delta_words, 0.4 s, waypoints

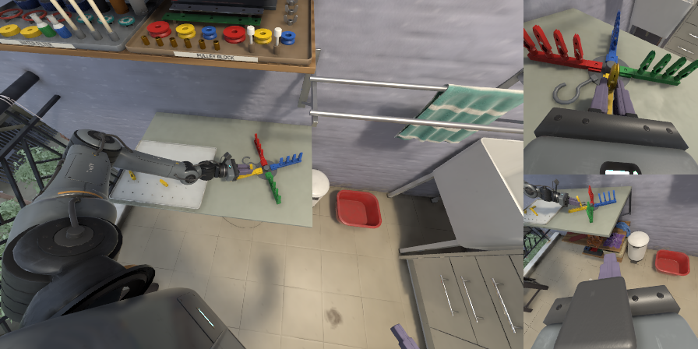R 348 577 -154, -27 43 86, 95 0 30, 0. L -61 753 412, 86 44 27, 30 0 -95, 15. Base. Camera 805, 0 89 45, 100 0 0

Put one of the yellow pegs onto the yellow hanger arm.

R right 0 L down 10 away 1 tipaway 0 close 15 B500500500
